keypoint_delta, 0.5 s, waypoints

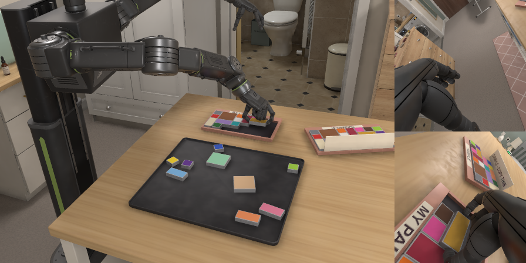R 170 623 1113, 0 100 0, 92 0 -39, 36, tips 13 6 97, 13 73 97, 5 38 53, -8 34 48, -18 33 43. L 171 405 1447, 0 100 0, -100 0 3, 81, tips 13 10 103, 18 -89 104, 3 -90 105, -11 -90 102, -24 -88 86. Base. Camera 1496, -2 50 86, 100 5 0

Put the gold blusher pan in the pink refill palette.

R500500500495500502504500498t499495503i500500501m500500500r500500500l501500500 L500500500 B500500500
